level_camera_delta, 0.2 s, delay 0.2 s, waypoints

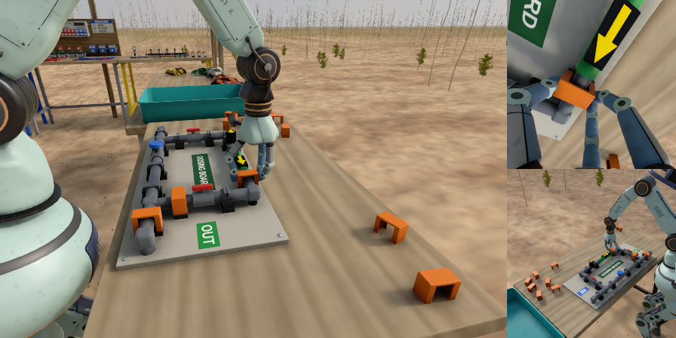R 9 323 642, 0 100 -1, 97 0 24, 29, tips 0 -57 146, 4 4 146, -5 3 146. Base. Camera 1197, 0 43 90, 100 1 0

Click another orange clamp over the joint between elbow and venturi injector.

R500504500501500500511t500484500i504501501m496502500 B500500500
